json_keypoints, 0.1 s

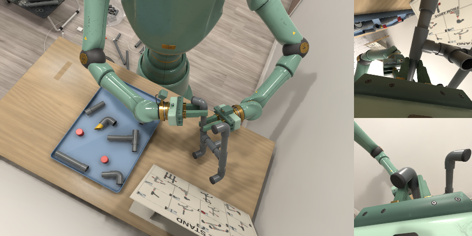R 485 127 223, -1 98 22, 87 -10 48, 25. L 519 141 161, 42 -91 3, 77 37 52, 20. Base. Camera 802 -47 921, -37 11 -92, -3 99 12
{"right": {"points": [486.3, 10.1, 196.3, 465.1, 129.3, 212.1, 504.5, 124.9, 233.8]}, "left": {"points": [469.6, 250.5, 156.5, 534.8, 148.8, 171.0, 504.1, 134.0, 150.0]}, "base": [0.0, 0.0, 0.000]}

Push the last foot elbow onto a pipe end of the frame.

{"right": {"points": [509.9, 11.5, 210.4, 475.3, 126.6, 217.5, 492.6, 129.4, 228.1]}, "left": {"points": [488.5, 256.7, 168.8, 528.9, 143.3, 166.4, 512.4, 139.4, 155.8]}}
